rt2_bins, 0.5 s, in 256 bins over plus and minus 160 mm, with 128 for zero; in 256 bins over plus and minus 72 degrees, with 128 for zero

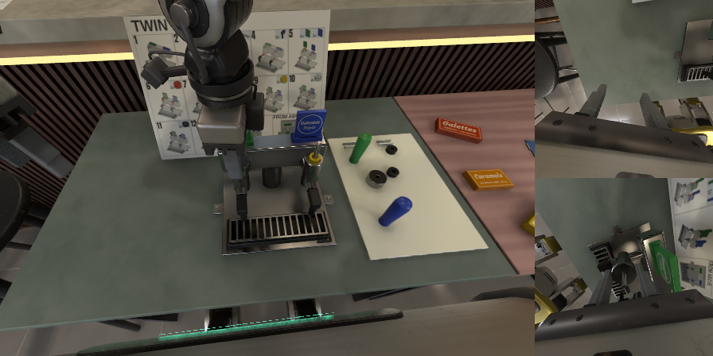R 339 18 161, 0 0 -100, 99 -13 0, 40. L 321 274 210, 0 0 -100, -35 -94 0, 59. Base. Head -6 55. Camera 112 -8 428, 57 -6 -82, -10 -99 0

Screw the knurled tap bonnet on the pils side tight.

0 128 128 129 128 128 121 136 128 128 128 128 128 128 117 128 128 128 128 128
